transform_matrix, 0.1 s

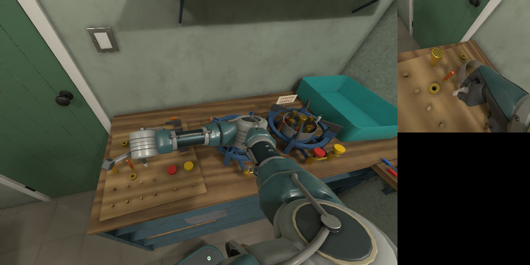R 514 9 60, 0 0 -100, 99 17 0, 0, tips 15 36 124, 16 59 125, 7 44 71, -10 41 63, -21 40 56. Base. Head -28 48. Camera 123 -40 583, 59 -31 -75, -47 -88 0
matrix: -0.165 0.986 0.000 0.514 0.986 0.165 0.001 0.009 0.001 0.000 -1.000 0.060; gripper: 0.000; thumb: 0.015 0.036 0.124; index: 0.016 0.059 0.125; middle: 0.007 0.044 0.071; ring: -0.010 0.041 0.063; little: -0.021 0.040 0.056
base: 0.000 0.000 0.000
head: -0.488 0.838

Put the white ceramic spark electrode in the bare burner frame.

matrix: -0.166 0.986 0.000 0.515 0.986 0.166 0.001 0.009 0.001 0.000 -1.000 0.061; thumb: 0.017 0.050 0.119; index: 0.018 0.045 0.120; middle: 0.007 0.043 0.069; ring: -0.010 0.041 0.060; little: -0.021 0.040 0.055
